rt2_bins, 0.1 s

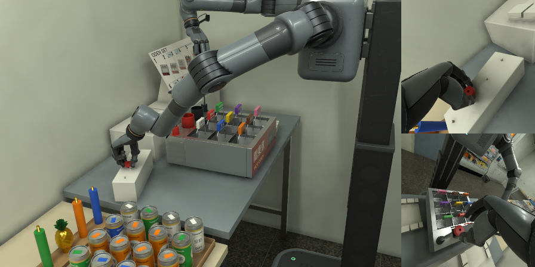R 589 -206 368, 0 0 -100, -70 72 0, 38, tips 16 20 124, 26 75 125, 6 75 125, -13 40 66. L 682 279 98, 0 0 -100, -100 3 0, 19, tips 16 -28 124, 25 -65 125, 6 -63 124, -13 -40 61. Base. Camera -81 1285 741, 39 -83 -40, -91 -40 -5

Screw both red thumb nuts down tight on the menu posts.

0 128 128 128 128 128 128 152 128 128 128 128 128 128 128 128 128 128 128 128 128 128 128 128 128 128 245 128 127 127 128 128 128 128 128 128 128 128 128 128 128 128
